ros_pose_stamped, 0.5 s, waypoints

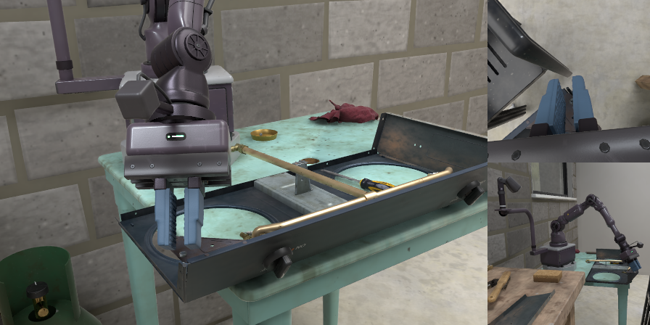R 557 -28 105, 56 -11 -82, -19 -98 0, 12. Camera 960 -32 307, -93 16 -32, 18 98 -4
pose: {position: {x: 0.5567, y: -0.0276, z: 0.1050}, orientation: {x: 0.949, y: -0.091, z: 0.299, w: 0.029}}
gripper: {position: 0.0123}

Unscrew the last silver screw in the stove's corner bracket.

pose: {position: {x: 0.5566, y: -0.0275, z: 0.0993}, orientation: {x: 0.950, y: -0.090, z: 0.299, w: 0.029}}
